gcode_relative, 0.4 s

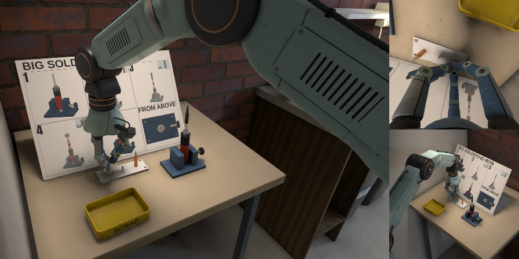R 575 262 55, -1 -1 -100, 5 100 -1, 8, tips 0 -11 146, 11 6 146, -11 6 146. Base. Camera -31 351 491, 76 -42 -49, -43 -90 9

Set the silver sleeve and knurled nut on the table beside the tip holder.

G91 G1 X0.0 Y0.0 Z0.0 A0.0 B0.0 C0.0 S17.5
M100 (thumb) 0.0 -11.5 3.1
M100 (index) 10.9 6.7 4.0
M100 (middle) -11.8 6.8 4.3
